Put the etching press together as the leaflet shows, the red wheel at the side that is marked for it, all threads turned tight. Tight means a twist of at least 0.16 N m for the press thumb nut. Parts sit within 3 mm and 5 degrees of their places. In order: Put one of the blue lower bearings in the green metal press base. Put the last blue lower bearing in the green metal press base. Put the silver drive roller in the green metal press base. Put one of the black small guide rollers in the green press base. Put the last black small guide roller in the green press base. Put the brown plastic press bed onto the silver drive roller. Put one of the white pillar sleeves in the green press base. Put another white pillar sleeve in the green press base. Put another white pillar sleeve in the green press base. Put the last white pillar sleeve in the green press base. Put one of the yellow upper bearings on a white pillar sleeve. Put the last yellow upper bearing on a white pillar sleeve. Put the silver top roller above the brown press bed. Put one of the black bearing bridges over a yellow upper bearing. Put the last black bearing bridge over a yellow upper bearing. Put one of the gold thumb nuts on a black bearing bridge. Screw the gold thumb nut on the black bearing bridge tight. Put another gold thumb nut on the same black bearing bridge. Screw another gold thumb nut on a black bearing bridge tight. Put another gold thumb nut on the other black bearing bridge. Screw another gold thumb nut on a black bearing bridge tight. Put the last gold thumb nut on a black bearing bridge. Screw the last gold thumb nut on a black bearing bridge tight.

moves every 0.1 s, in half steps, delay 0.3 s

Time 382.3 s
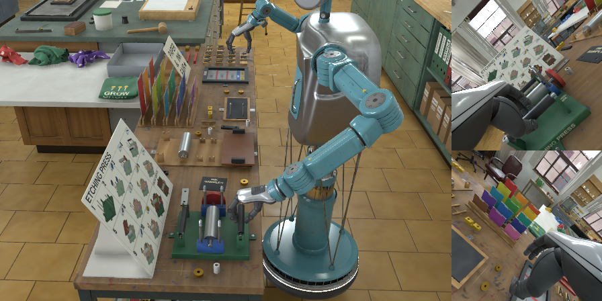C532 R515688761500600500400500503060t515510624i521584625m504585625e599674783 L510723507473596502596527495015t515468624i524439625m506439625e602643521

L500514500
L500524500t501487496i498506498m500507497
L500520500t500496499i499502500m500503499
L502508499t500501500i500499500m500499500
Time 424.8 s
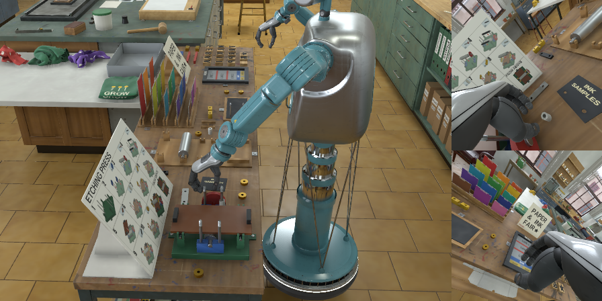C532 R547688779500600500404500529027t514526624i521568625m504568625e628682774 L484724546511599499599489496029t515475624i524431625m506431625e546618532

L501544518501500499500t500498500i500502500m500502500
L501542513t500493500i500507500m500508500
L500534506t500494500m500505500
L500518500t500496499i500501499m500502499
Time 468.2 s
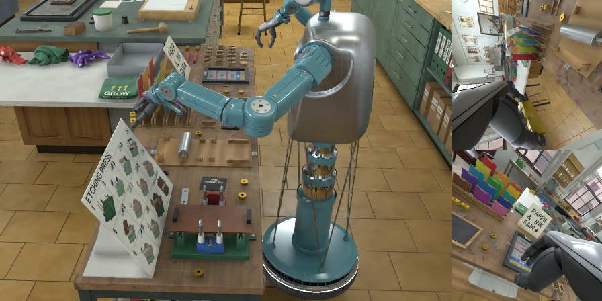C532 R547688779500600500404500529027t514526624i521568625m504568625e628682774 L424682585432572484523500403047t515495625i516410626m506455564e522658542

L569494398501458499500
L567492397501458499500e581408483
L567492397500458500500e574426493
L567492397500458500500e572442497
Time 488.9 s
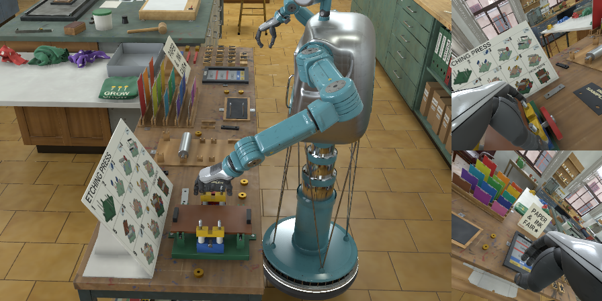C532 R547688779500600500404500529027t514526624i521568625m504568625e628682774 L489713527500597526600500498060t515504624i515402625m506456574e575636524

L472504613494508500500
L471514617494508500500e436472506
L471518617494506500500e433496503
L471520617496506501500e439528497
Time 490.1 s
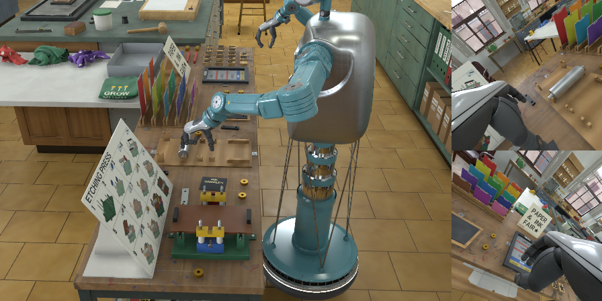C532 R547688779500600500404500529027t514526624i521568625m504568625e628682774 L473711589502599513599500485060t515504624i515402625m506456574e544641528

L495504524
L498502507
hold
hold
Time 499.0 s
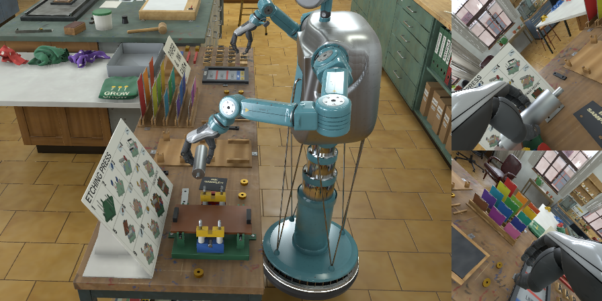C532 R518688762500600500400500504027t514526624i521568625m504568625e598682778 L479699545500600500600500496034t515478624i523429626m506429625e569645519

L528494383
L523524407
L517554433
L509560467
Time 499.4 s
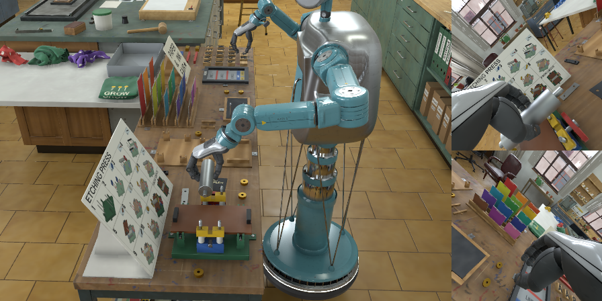C532 R518688762500600500400500505027t514526624i521568625m504568625e598682778 L485696520500600500600500496034t515478624i523429626m506429625e580638518

L503546489
L501524502
L501506502
hold
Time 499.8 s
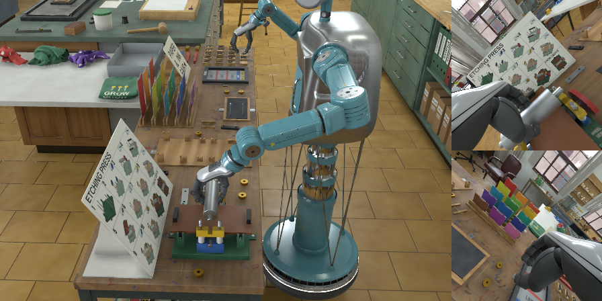C532 R518688762500600500400500505027t514526624i521568625m504568625e598682778 L488707507500600500600500496034t515478624i523429626m506429625e580639518

hold
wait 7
L500498504
L498500505498502501500
L499504503
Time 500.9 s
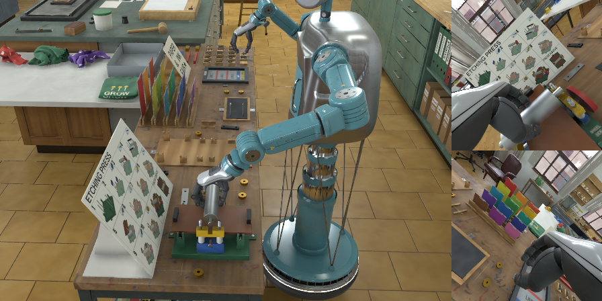C532 R518688762500600500400500505027t514526624i521568625m504568625e598682778 L488709507500600500600500496034t515478624i523429626m506429625e579639518

L501506502
L501508502
L501508502
L500504500
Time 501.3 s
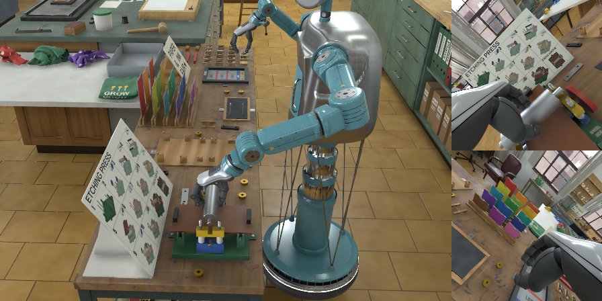C532 R518688762500600500400500505027t514526624i521568625m504568625e598682778 L488710508500600499600500495034t515478624i523429626m506429625e579640518

hold
hold
L500504500
L502510499
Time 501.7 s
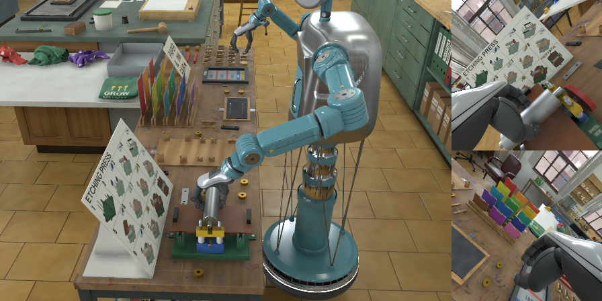C532 R518688762500600500400500505027t514526624i521568625m504568625e598682778 L488712508500600499600500495034t515478624i523429626m506429625e578640518

L502514499
L500510500
L500504500
hold
hold
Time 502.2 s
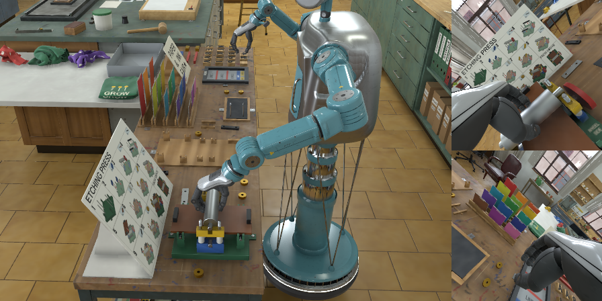C532 R518688762500600500400500505027t514526624i521568625m504568625e598682778 L488714508500600499600500495034t515478624i523429626m506429625e578641518

L500502500
L500510500t501478494i499512497m500511496
L501510502t500493499i500504499m500504499
L501504502t500501500i500499500m500499500
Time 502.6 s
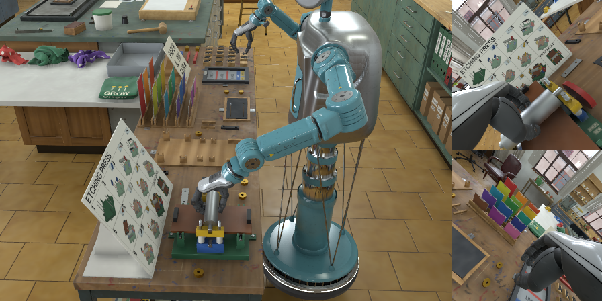C532 R518688762500600500400500505027t514526624i521568625m504568625e598682778 L488715508500600499600500495034t515478624i523429626m506429625e578641518

Lt500501500i500498500
Lt500501500i500498500m500498500
L500500500t500501500i500498500m500498500
Lt500505500i500495500m500494500
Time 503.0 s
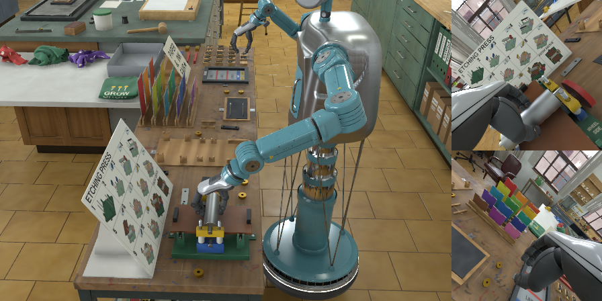C532 R518688762500600500400500505027t514526624i521568625m504568625e598682778 L488717508500600499600500495036t515480624i524429626m506429625e577642518

Lt500506500i500494500m500494500
Lt500504500
hold
hold
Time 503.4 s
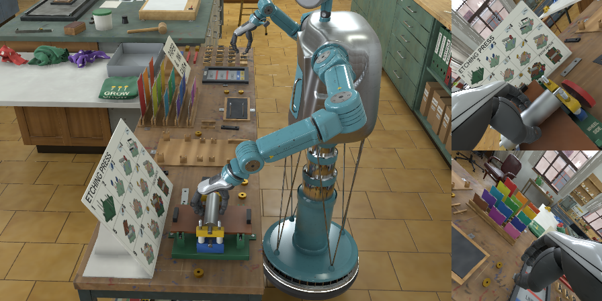C532 R518688762500600500400500505027t514526624i521568625m504568625e598682778 L488717508500600499600500495045t515483624i524424626m506424626e577642518

hold
L500480500
L500456500
L496428509
L489414525
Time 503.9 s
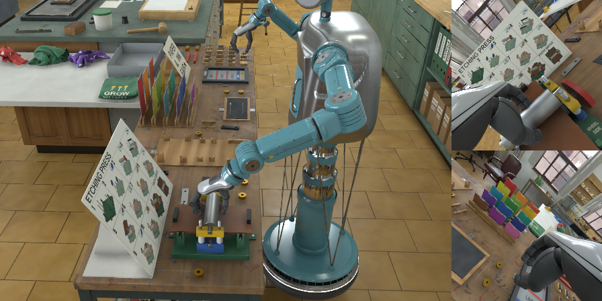C532 R518688762500600500400500505027t514526624i521568625m504568625e598682778 L488715508500600499600500495050t515486624i524421626m506421626e577641518

L468428557502498499500
L452456589502496499500
L440482610500496500500
L438498613500494500500
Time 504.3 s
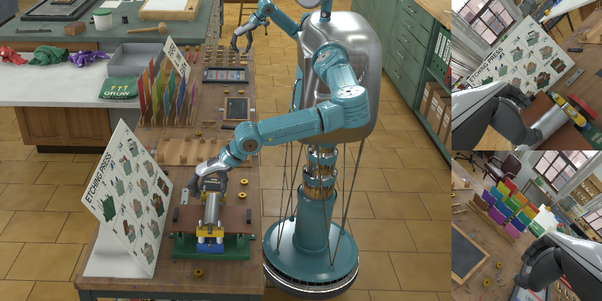C532 R518687762500600500400500505027t514526624i521568625m504568625e598682778 L485700514500600500600500496050t515486624i524421626m506421626e579639518

L435504613e426540515
L432502612501496502500e419540523
L429500611501496502500
L428506609502496499500
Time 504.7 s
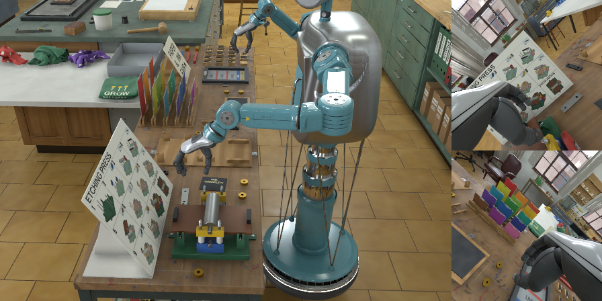C532 R518688762500600500400500505027t514526624i521568625m504568625e598682778 L472698537500600500600500500050t515486624i524421626m506421626e566647520

L425504607500496500500
L424504605501496502500
L423506603501496502500
L425512600500496500500
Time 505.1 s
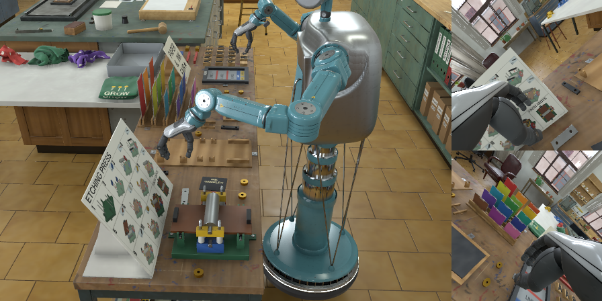C532 R518687762500600500400500505027t514526624i521568625m504568625e598682778 L456698561500600500600500503050t515486624i524421626m506421626e546655529

L437546584e434522574
L453580563499498503500e457530561
L475600533e481540540
L493604511e498540522
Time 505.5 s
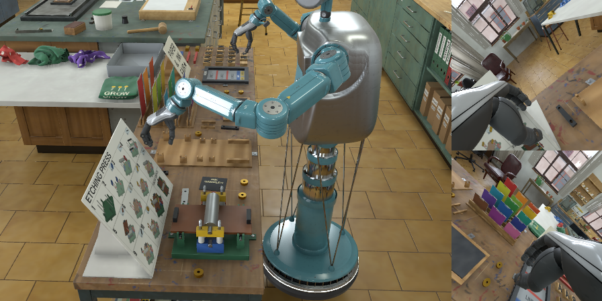C532 R518688762500600500400500505027t514526624i521568625m504568625e598682778 L442701579500600501600500505050t515486624i524421626m506421626e531660542

L500586500e504532511
L502560499500500500500e503526510
L502530499
hold
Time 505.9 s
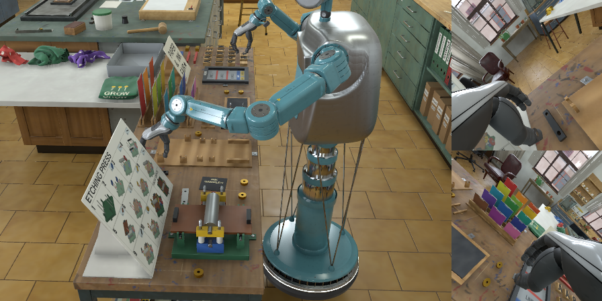C532 R518688762500600500400500505027t514526624i521568625m504568625e598682778 L437721586500600500600500506050t515486624i524421626m506421626e526667551

L500500500
hold
hold
hold
Li500499500m500501499
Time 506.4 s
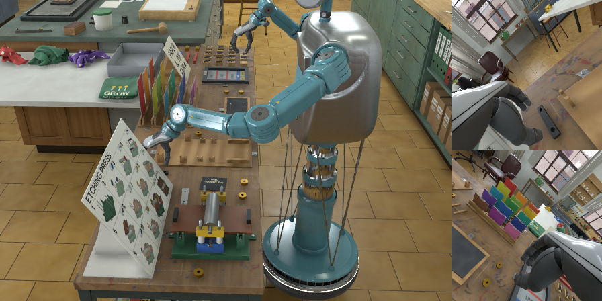C532 R518687762500600500400500505027t514526624i521568625m504568625e598682778 L438727586500600500600500506050t515486624i524421626m506421626e526670553

Lt500506501i498492501m499511495
Lt500515501i495483501m499526480
Lt501522499i495479499m500532462
Lt501519498i494483497m501522458
hold
Lt500505499m501501489
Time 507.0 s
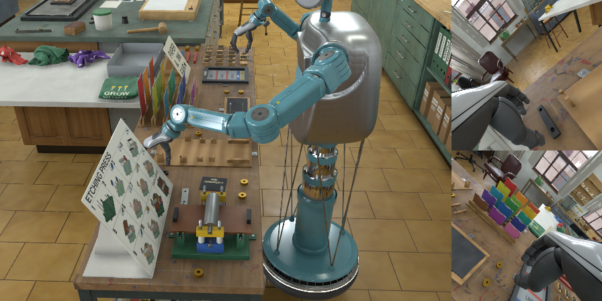C532 R518688762500600500400500505027t514526624i521568625m504568625e598682778 L438727586500600500600500506057t514497626i520407627m505442611e526670553

Lm500500496
hold
L499508503t500495501i500504501
L498520508t500496501
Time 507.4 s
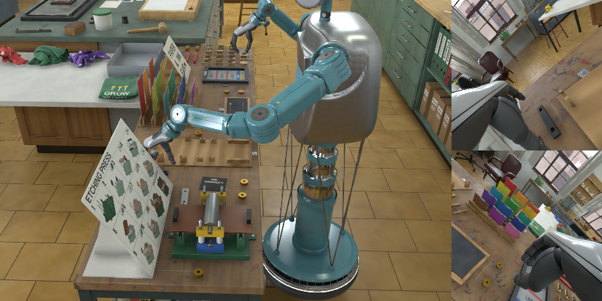C532 R518688762500600500400500505027t514526624i521568625m504568625e598682778 L438726586500600500600500506071t515512623i516395624m506456576e526670553

L498532513t500495501i500505501
L497542515t500495501i500505501m500500499
L498544513t500488502i500512502m500500497
L500540509t499496500i499505500m500501500
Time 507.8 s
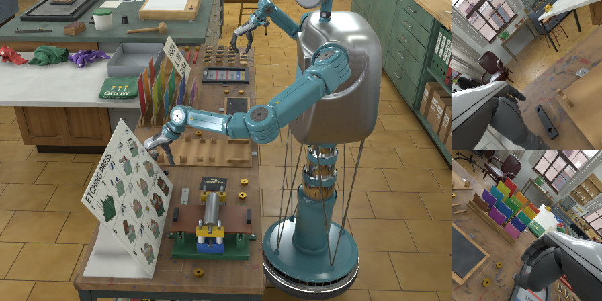C532 R518688762500600500400500505027t514526624i521568625m504568625e598682778 L437729587500600500600500506065t515508624i516399625m506456575e526671554

L501528502t499493499i499507499m500500501
Lt500500499i500499500
L500502500t501487500i501513500m500500498
Lt501476500i501525499m500500497
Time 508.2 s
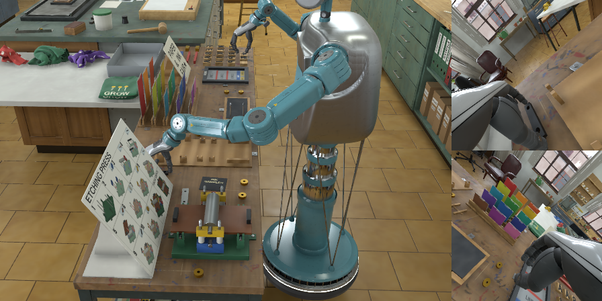C532 R518688762500600500400500505027t514526624i521568625m504568625e598682778 L437738589500600500600500506052t515500625i515408626m506457573e526675558

L500502500t501471498i502530497m500500497
Lt501470497i502529496m500500497
Li502529497m500500497
Lm500500497
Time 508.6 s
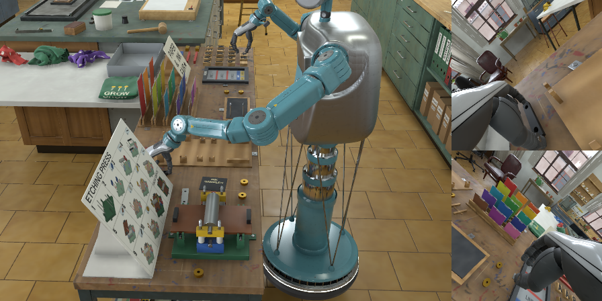C532 R518688762500600500400500505027t514526624i521568625m504568625e598682778 L437738589499600500600501506048t515496625i515411626m506456572e526675558

Lm500500497
hold
L500498500m500500497
L500484500
L499462498m500500497
L499432498
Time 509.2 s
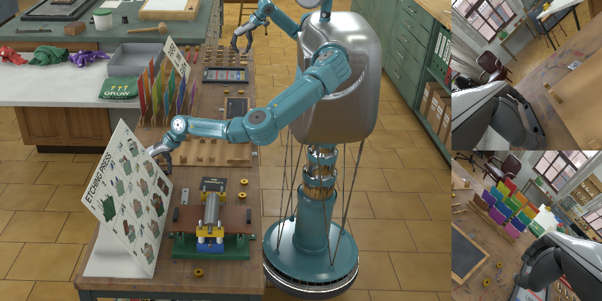C532 R518688762500600500400500505027t514526624i521568625m504568625e598682778 L437738589499600500600501506047t515496625i515412626m506456567e526675558

L500410500e494460478
L500392500m500499499e492450477
L502384496
L511388475
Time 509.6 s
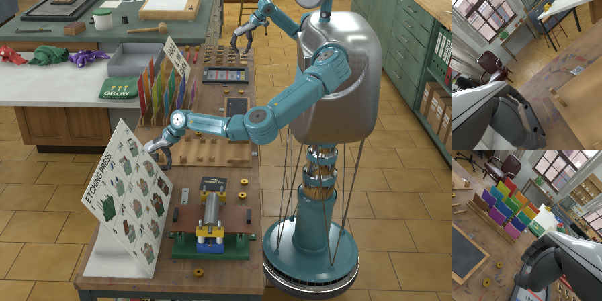C532 R518688762500600500400500505027t514526624i521568625m504568625e598682778 L437731589500600500600500506047t515496625i515412626m506456564e526673556

L524404450500502500500
L540434420
L550462401499504498500
L553478394
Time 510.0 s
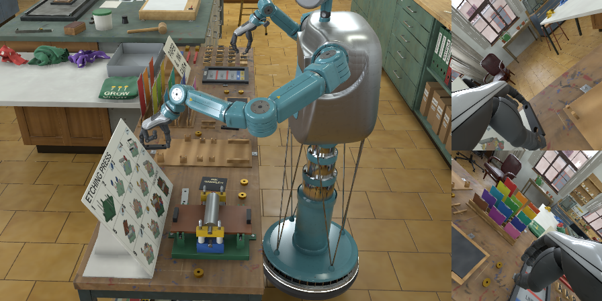C532 R518688762500600500400500505027t514526624i521568625m504568625e598682778 L438707587499600500600501506048t515496625i515412626m506455563e525663550

L552482393
L554484392502502499500
L554484392502504499500
L555484391500504500500
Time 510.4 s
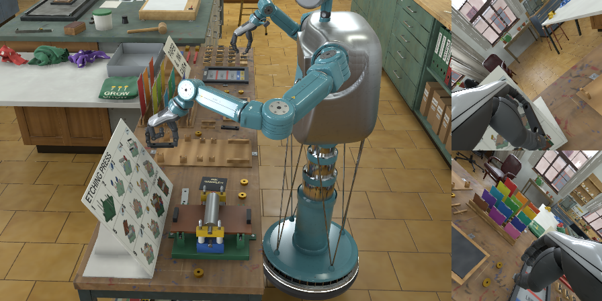C532 R518688762500600500400500504027t514526624i521568625m504568625e598682778 L448697568499600500600501504048t515496625i515412626m506455563e537657536

L554484392
L554482392500502500500
L554482392499504498500
L554482392
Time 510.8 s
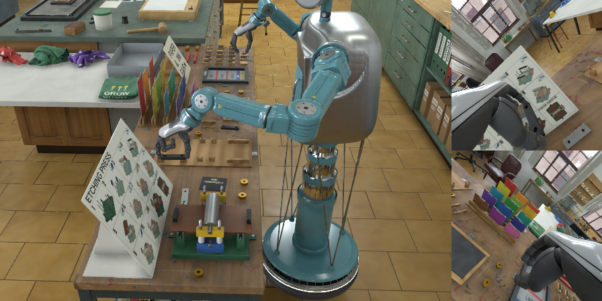C532 R518688762500600500400500504027t514526624i521568625m504568625e598682778 L459694545500600500600500502048t515496625i515412626m506455563e553652525

L554482392500502500500
L554484392500502500500
L554486392500504500500
L553498394
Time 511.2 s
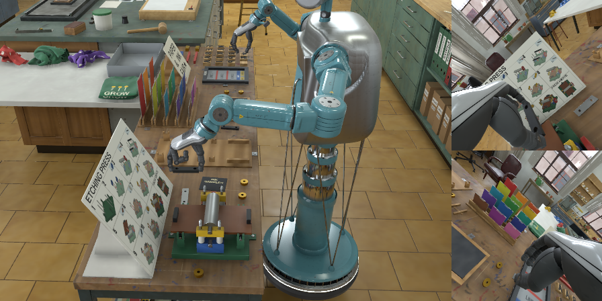C532 R518688762500600500400500505027t514526624i521568625m504568625e598682778 L471690521500600500600500499048t515496625i515412626m506455563e567646520

L550514401499502498500
L536546429499502498500
L520572461
L507570484
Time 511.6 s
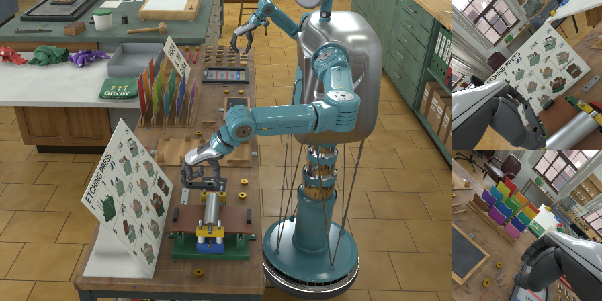C532 R518688762500600500400500505027t514526624i521568625m504568625e598682778 L482687498499600500600501497048t515496625i515412626m506455563e574641519

L502552495
L500526500
L501510502
hold
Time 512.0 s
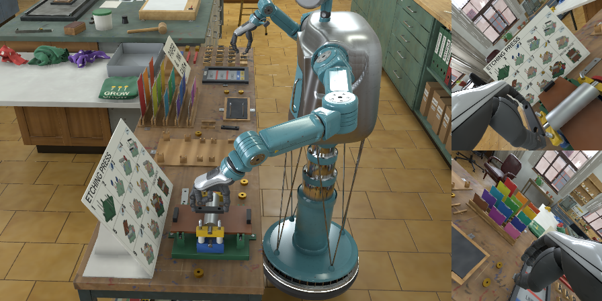C532 R518688762500600500400500505027t514526624i521568625m504568625e598682778 L487699488500600500600500496048t515496625i515412626m506455563e573643519

hold
hold
hold
hold
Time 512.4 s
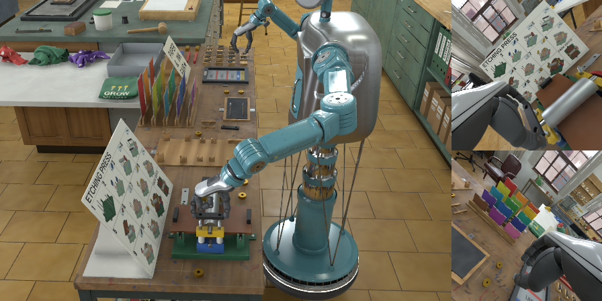C532 R518688762500600500400500505027t514526624i521568625m504568625e598682778 L488703488500600500600500497048t515496625i515412626m506455563e573644519

L498506501498502501500
L498512501
L498514501498502501500
L500514500
L500512500
L500510500
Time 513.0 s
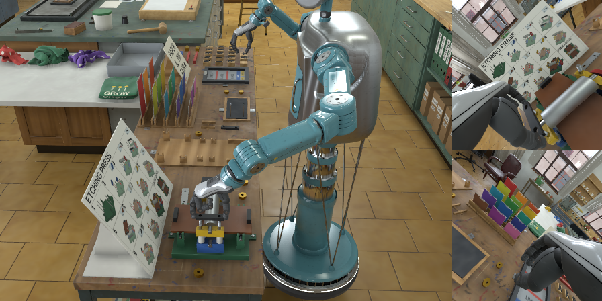C532 R518688762500600500400500505027t514526624i521568625m504568625e598682778 L487704488499600499600500496048t515496625i515412626m506455563e573644519

L500506500
hold
hold
L501510502
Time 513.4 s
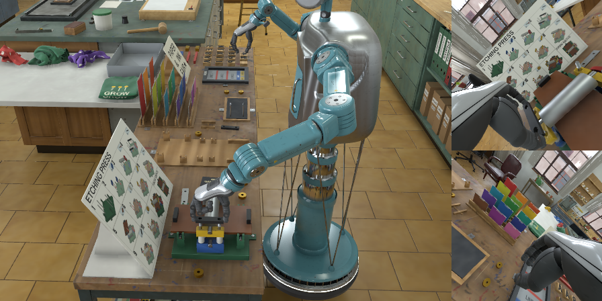C532 R518688762500600500400500505027t514526624i521568625m504568625e598682778 L487707488499600499600501495048t515496625i515412626m506455563e572645519

L503520501
L502522499
L500518500
hold
